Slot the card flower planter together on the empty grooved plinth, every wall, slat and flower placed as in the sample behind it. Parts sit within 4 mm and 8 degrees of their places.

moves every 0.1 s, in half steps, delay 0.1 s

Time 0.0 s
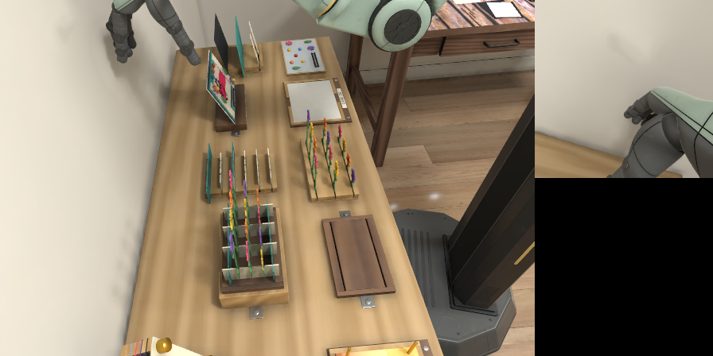C549 R445586404500600500402500521115t519487648i527625649m505626650r484626645e548573405

hold
B496500500
B487500500
B474500500
B462500500
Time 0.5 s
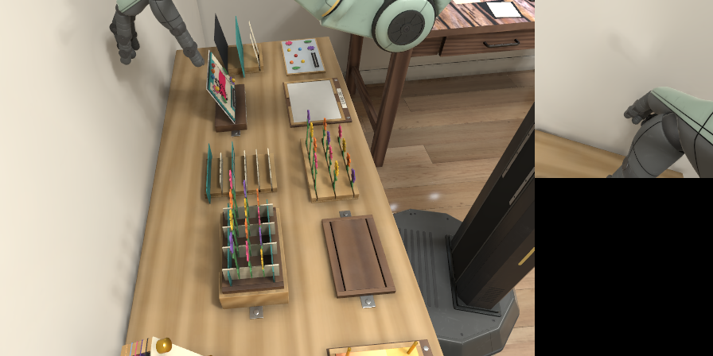C549 R447586403501600500402501521115t519487648i527625649m505626650r484626645e551573405

B453500500
B449500500
B448500500
B451500499
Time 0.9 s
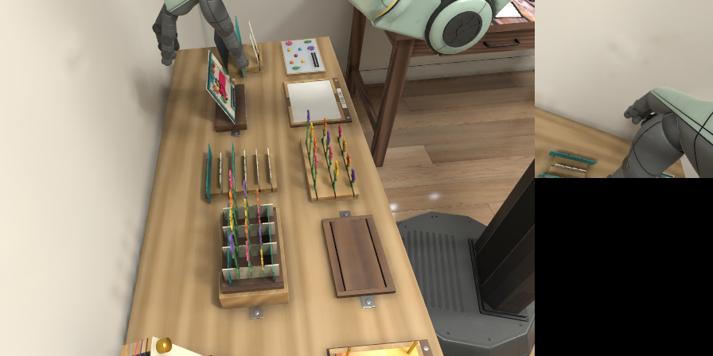C549 R469585398500600500402500521115t519487648i527625649m505626650r484626645e569573401

B457500499
B465500500
B477500500
B490500500
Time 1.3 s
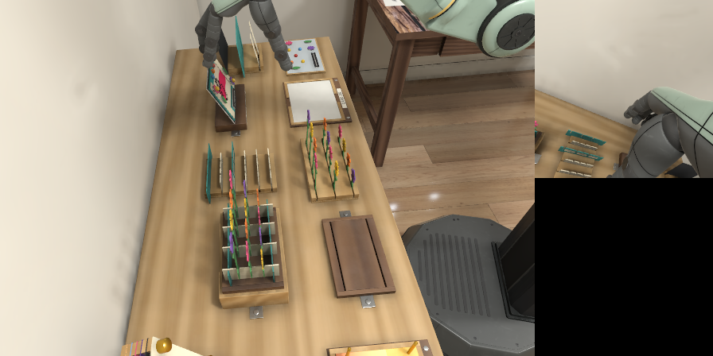C549 R487585395500600500402500521115t519487648i527625649m505626650r484626645e588573397

hold
hold
hold
hold
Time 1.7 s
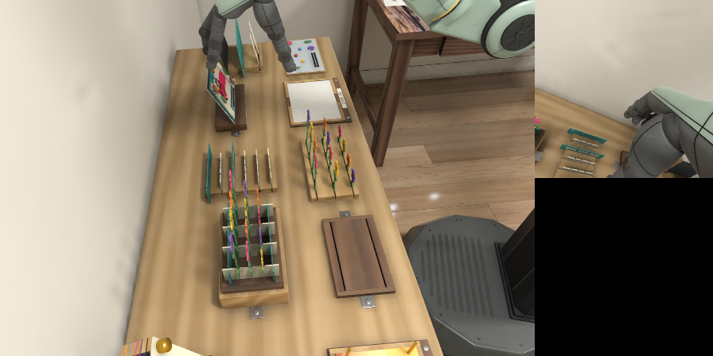C549 R487586395500600500402500521115t519487648i527625649m505626650r484626645e591573396

hold
hold
hold
hold
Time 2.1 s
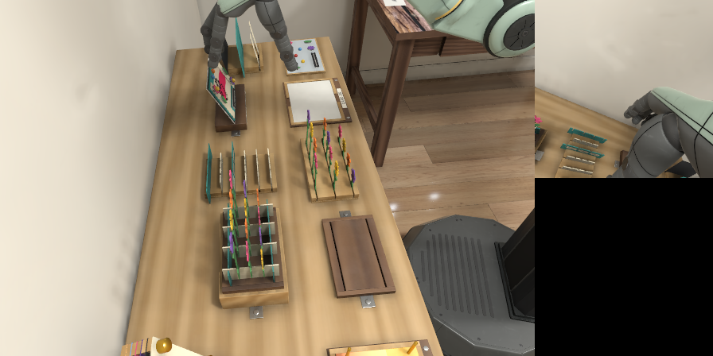C549 R487585395500600500402500521115t519487648i527625649m505626650r484626645e591573396

hold
hold
Rr500499500
Ri501500500m501500500r500479501
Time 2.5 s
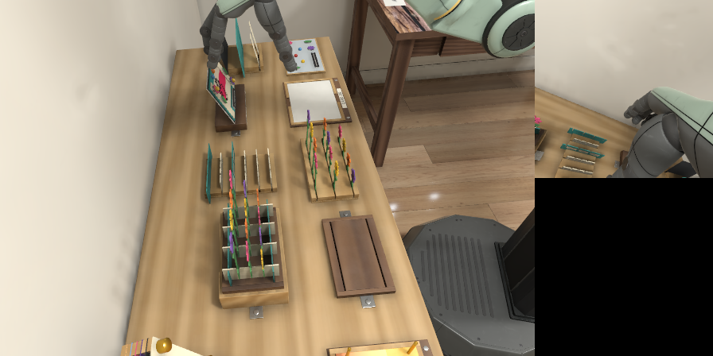C549 R487585395500600500402500521115t519487648i527625649m505626650r484626645e591573396

Ri503500500m502500500r500444487
Rm503500500r502427452
Rr503451440
Rr502481455
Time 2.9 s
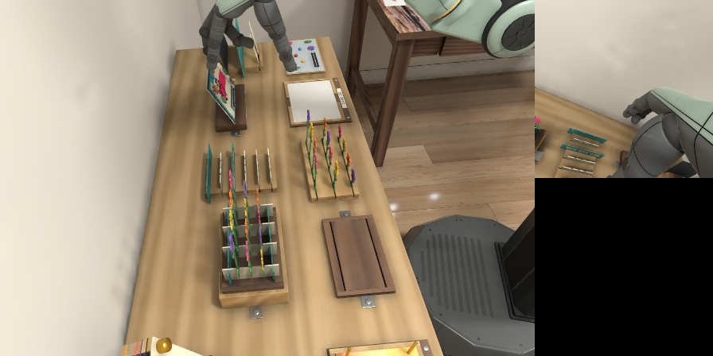C549 R487586395500600500402500521115t519487648i530625649m508626650r485555614e591573396

hold
Rr501499492
R497502500t500501501i500496501m500499500r500501495
R492516501500498500500t500505501i500493501m500495500r500501497
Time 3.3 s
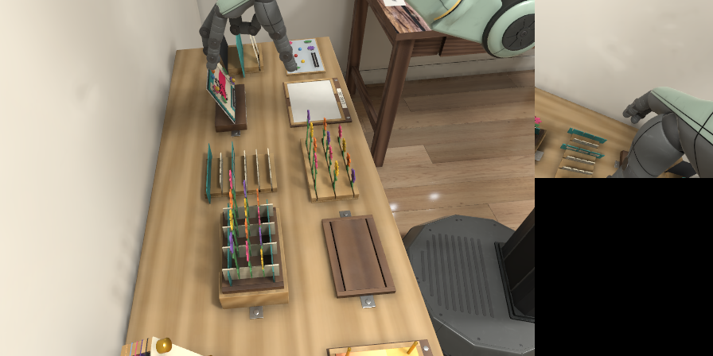C549 R487586395500600500402500521115t519487647i530625649m508626650r487548581e591573396

R482532501500496500500t500508501i500490500m500492500
R469556501500492503500t500510501i501490500m500490500
R456572501500488503500t500510501i501490500m500490500
R452582500500488503500t500507500i500490500m500489500
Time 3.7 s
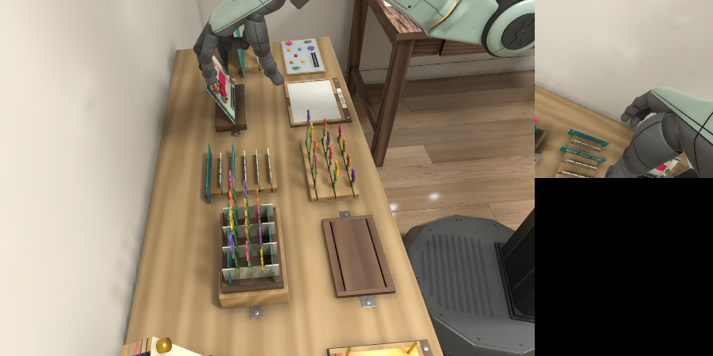C549 R482595395499600500401499517099t520496649i531612650m508616650r486549580e591573397

R449582501499488504500t500505499i500490500m500489500
R450584502499488504500t500503498i500490500m500489500
R452584503499488504500t500506499i500489500m500489500
R454580500499488504500t500508500i500489500m500489500
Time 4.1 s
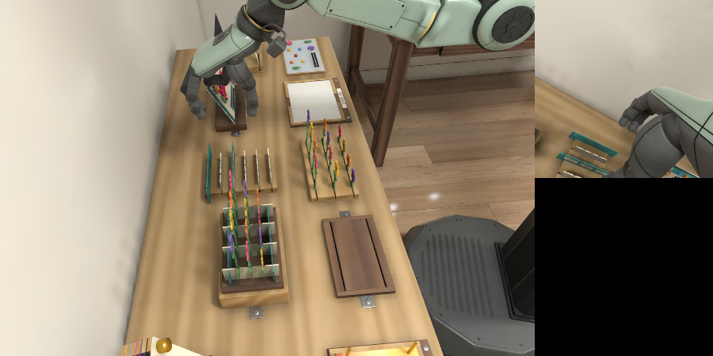C549 R471613395499600500400499507077t520504649i531599650m508602650r486549580e587571398

R457578500501490506500t500510500i500489500m500489500
R462570501501490506500t500511500i500489500m500489500
R472562501499492504500t500511500i500489500m500489500
R476556502499492504500t500511500i500489500m500490500
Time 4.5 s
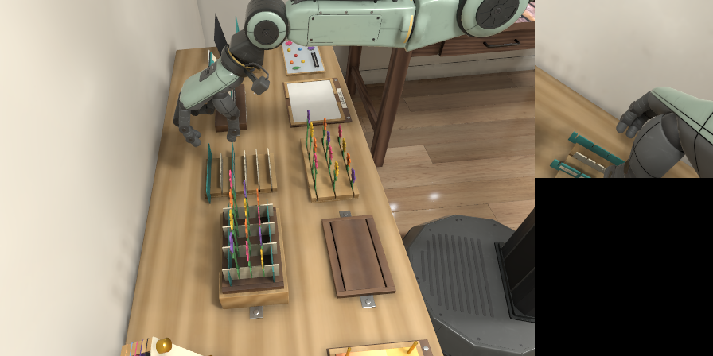C549 R462630395497600500400497499051t520516649i531585650m508588650r486549580e580566399

R482552501500494503500t500511500m500490500
R486546502500494503500t500511500i500494500m500493500
R493532499t500511500i500496500m500495500
Rt500511500i500497500m500495500
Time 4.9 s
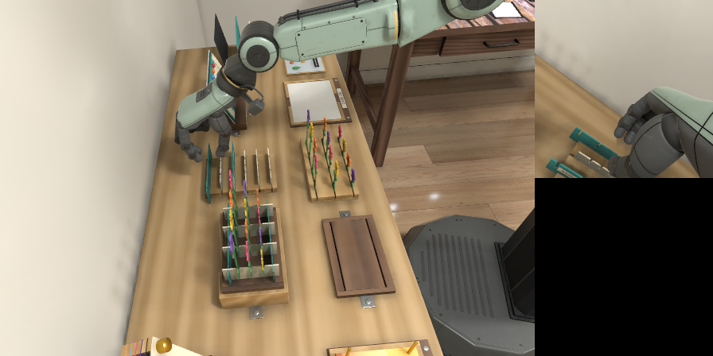C549 R458641396496600500400496494027t520530649i531574650m508576650r486549580e573558400

Rt500504499i499496499m500497499
Rt499500500i500499500m500499500
Rt500501500m500499500
Rt500504499i500499499m500499499
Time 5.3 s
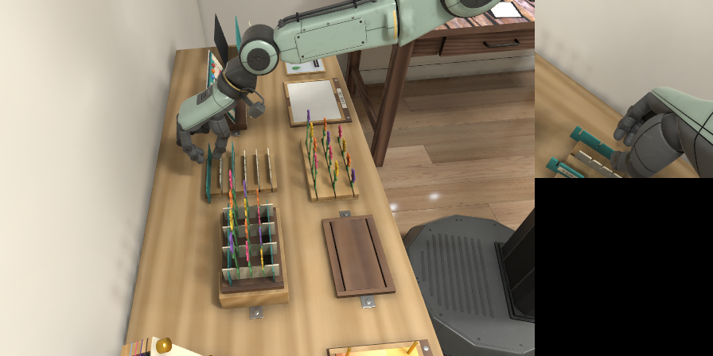C549 R458641395495600500400495494018t519536649i531571650m508573650r486549580e572558400

R500498500t501516496i499493498m500492497r500500497e507520501
Rt500501500i500501500m500500501r500499500e513536500
Rt500500501i500501500m500501500r500500501e513544500
Rt499495502i501505501m500504501e510542500
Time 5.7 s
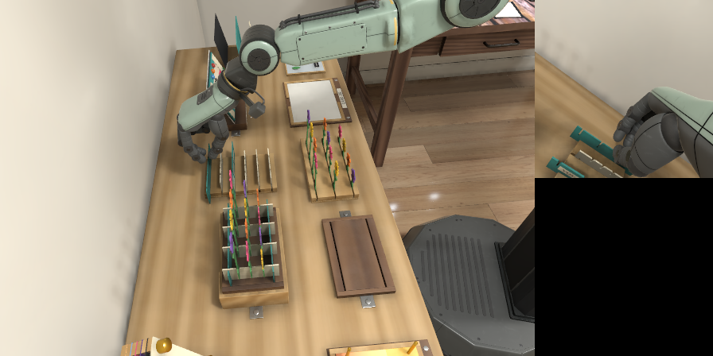C549 R458641395495600499400495494007t520543647i530569649m508570649r487548579e573562400

Ri500502501e508542499
Rm500501501e506536499
R499502502e503526500
Re500516500
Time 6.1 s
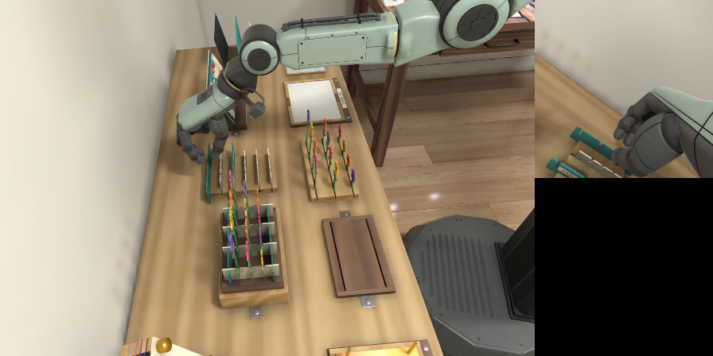C549 R458641395495600499400495494013t519540649i530572650m508572650r486548580e575571400

R500500500
hold
hold
hold
R495506496
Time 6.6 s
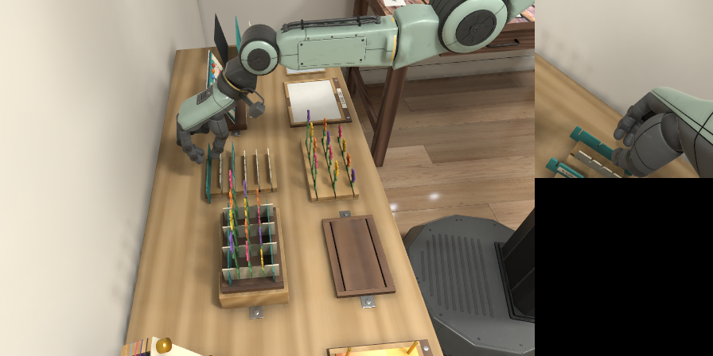C549 R458641395495600500400495494013t519540649i530572650m508572650r486548580e576573400

R492512494
R495520496502498501500
R498528499
R500530500500500500500
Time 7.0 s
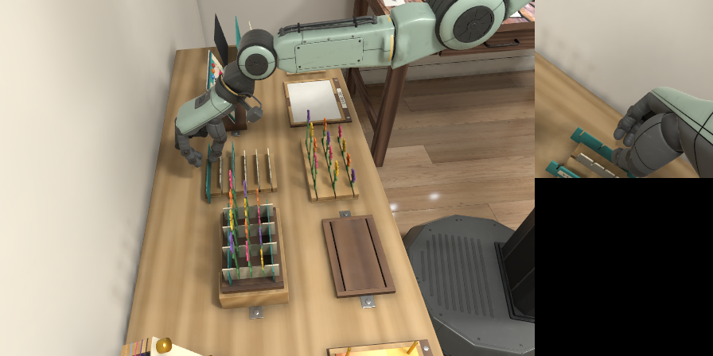C549 R457644395495600500400495493013t519540649i530572650m508572650r486548580e574571400

R500528500t500502500i500497500m500498500
R502522501t500505500i500494500m500495500
R502516501i500494500m500495500
Rt500504500i500494500m500495500
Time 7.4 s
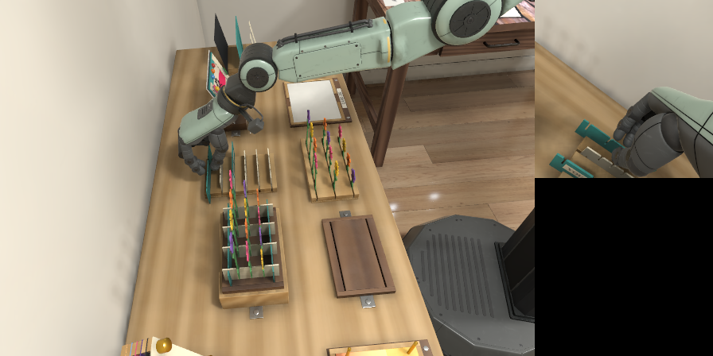C549 R457650395495600500400495493009t519542649i531570650m508570650r486548580e572569400

Rt500504500i500494500m500495500
Rt500504500m500495500
Rt500501500i500497499m500499500
Rt501507498i499496498m500498498r500500498
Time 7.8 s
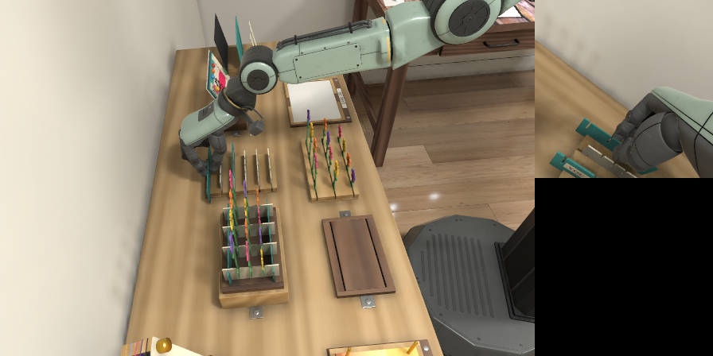C549 R457651395495600500400495493000t519546649i531564651m508564650r486548580e571569400

R500498500t501513495i498493497m499496497r500500496
R500492500t502516494i498492497m499494497
R500478500t502514495r500500496
R503464500t502515495i498490497m500493497r500500497
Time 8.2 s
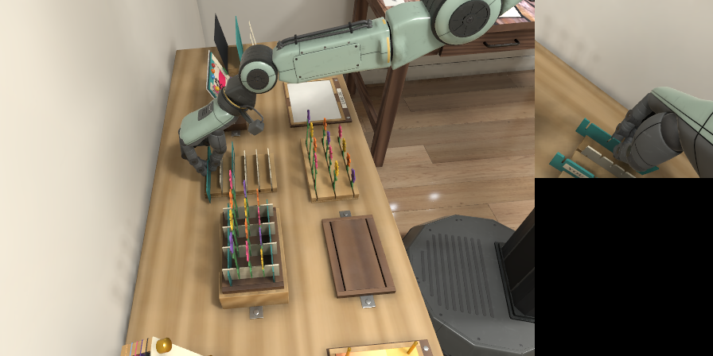C549 R457650395495600500400495493000t519547648i531563650m508564649r486549577e572569400

R514454495r500500497
R525448491497500500500r500501497
R534450489
R547454486i498492497r500501497
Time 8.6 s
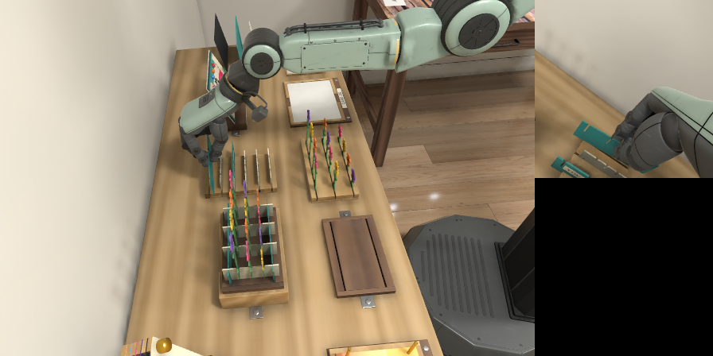C549 R460641394494600499400494493000t519547649i531562651m509564650r486549573e578575400

R556460483498500499500
R563462478497500498500r500501497
R572462472
R581466467497498498500
